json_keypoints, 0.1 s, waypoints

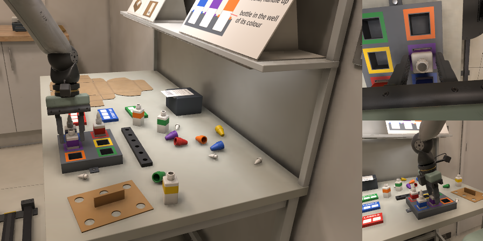R 334 157 58, 0 -21 -98, -100 0 0, 43. Base. Camera 292 -695 465, 37 84 -39, 92 -38 5
{"arm": {"points": [334.2, 182.2, 175.0, 365.8, 157.3, 57.7, 303.0, 157.2, 57.6]}, "base": [0.0, 0.0, 0.000]}

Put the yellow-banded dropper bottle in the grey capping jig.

{"arm": {"points": [337.8, 176.6, 196.6, 369.3, 152.3, 79.1, 306.6, 152.0, 79.1]}, "base": [0.0, 0.3, 0.000]}
